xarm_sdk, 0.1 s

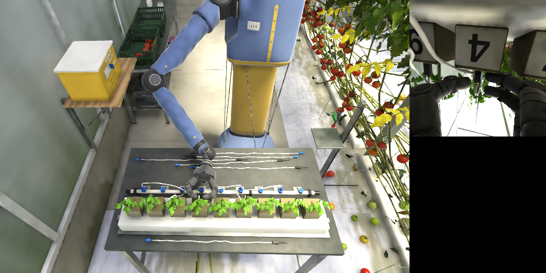R 983 -232 959, 100 -2 -1, 2 100 -4, 25, tips 0 -25 159, 15 22 160, -15 23 160. Base. Camera 1507 -84 2056, -63 -13 -77, -15 99 -4
arm.set_servo_cartesian([982.7, -232.3, 959.4, -105.8, 87.5, -107.0])
arm.set_gripper_position(138)
arm.move_thumb(0.0, -24.6, 158.7)
arm.move_index(15.2, 22.3, 160.0)
arm.move_middle(-15.2, 23.2, 160.0)
base.move(0.0, 0.0, 0.0)

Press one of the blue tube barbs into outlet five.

arm.set_servo_cartesian([982.3, -232.7, 960.0, -106.3, 87.5, -107.6])
arm.set_gripper_position(121)
arm.move_thumb(0.0, -22.7, 159.0)
arm.move_index(15.2, 21.2, 160.0)
arm.move_middle(-15.2, 21.3, 160.1)
base.move(0.0, 0.1, 0.0)
